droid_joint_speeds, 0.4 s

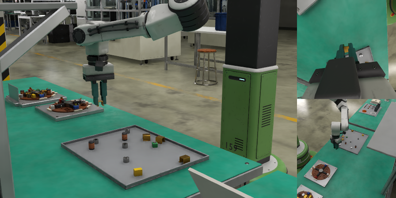R joints -58 57 115 110 -51 -81 45, 635 -61 92, -1 0 -100, -95 30 0, 16. Torso joints 602. Base. Camera 1264 1003 411, -60 -76 -25, -78 62 -1

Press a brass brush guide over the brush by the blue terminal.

[0.62, -0.37, -0.38, -0.18, 0.19, -0.30, -0.60, 1.00, 0.000, 0.000, 0.000, 0.000]
